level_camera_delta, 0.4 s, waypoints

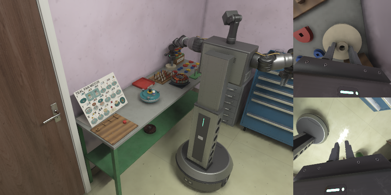R 1148 936 1621, -1 100 0, 100 1 10, 19. L 283 1087 2351, 0 100 -1, -27 0 96, 41. Base. Camera 1121, 0 55 84, 100 0 0

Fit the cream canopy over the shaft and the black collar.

R500500500 L500496500500500500486 B500500500
